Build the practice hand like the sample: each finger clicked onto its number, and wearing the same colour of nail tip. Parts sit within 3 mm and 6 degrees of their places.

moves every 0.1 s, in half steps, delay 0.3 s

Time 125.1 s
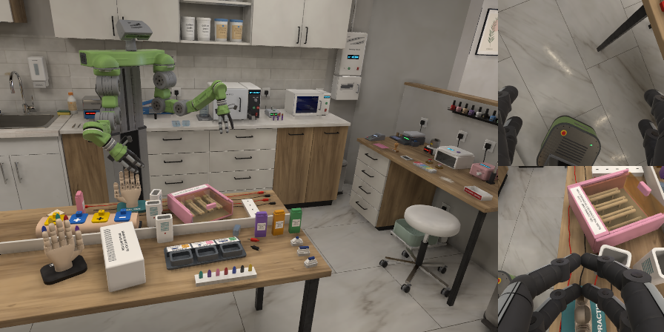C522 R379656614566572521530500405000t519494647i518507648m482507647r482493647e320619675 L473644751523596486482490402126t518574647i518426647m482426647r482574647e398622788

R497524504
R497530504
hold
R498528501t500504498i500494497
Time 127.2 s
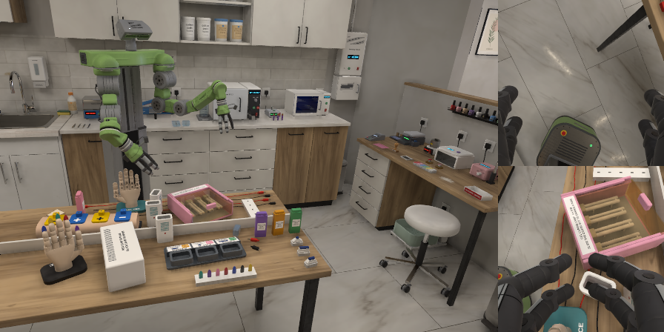C522 R399655607559576527538503408017t519484646i518516647m482516647r482484647e333611662 L473644751523596486482490402126t518574647i518426647m482426647r482574647e398622788

Rt500501500
R499498503
hold
hold
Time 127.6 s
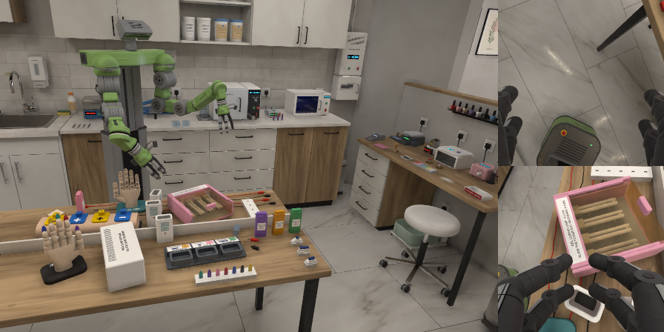C522 R406658606557577528540504409016t519484647i518516647m482515647r482485647e338608659 L473644751523596486482490402126t518574647i518426647m482426647r482574647e398622789

R499500503
R499500503
hold
hold
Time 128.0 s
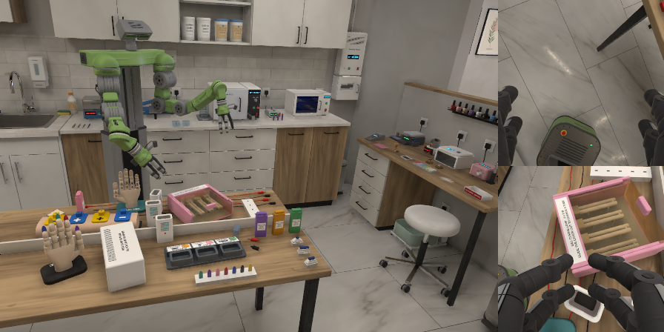C522 R406658605557578528540503408015t519485647i518515647m482515647r482485647e338609659 L473644751523596486482490402126t518574647i518426647m482426647r482574647e398622788

hold
B501500500
B504500499
B509499498
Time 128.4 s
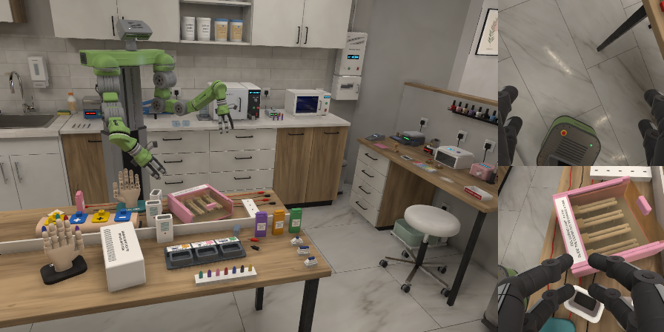C522 R406658605557577528540503408015t519485647i518515647m482515647r482485647e338609659 L473644751523596486482490402126t518574647i518426647m482426647r482574647e398622788

B515498498
B520498498
B525498497
B529498495
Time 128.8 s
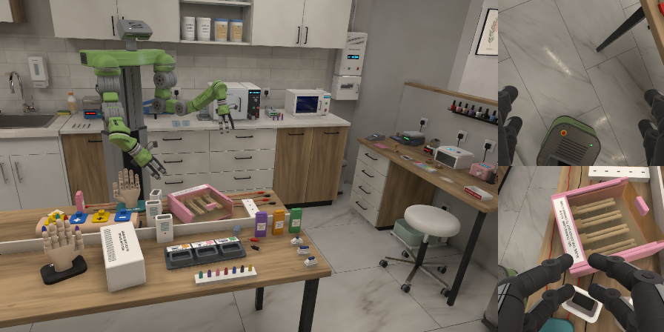C522 R407658604557577527540503408015t519485647i518515647m482515647r482485647e339609658 L474644749523596485482489402126t518574647i518426647m482426647r482574647e400622787

B534497495
B538496495
B541496494
B544496493
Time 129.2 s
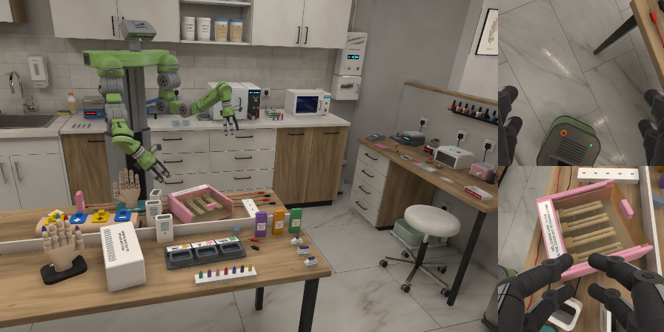C522 R414658595557578527539503408015t519485647i518515647m482515647r482485647e345609651 L482644740523596485481490402126t518574647i518426647m482426647r482574647e407622780

B548496493
B551495493
B554495492
B556494492
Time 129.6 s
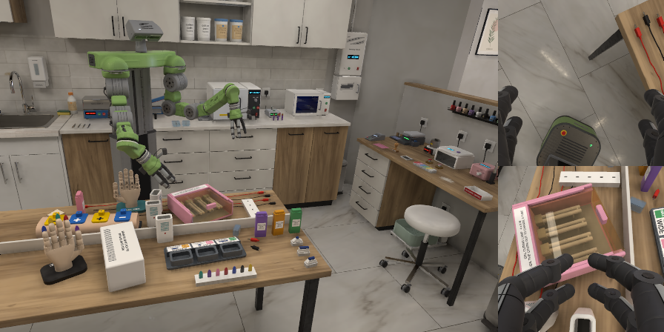C522 R423658582558577526537503407015t519485647i518515647m482515647r482485647e355609639 L494644725522596485479490403126t518574647i518426647m482426647r482574647e419622767

B557494492
B557494492
B559495491
B559495491
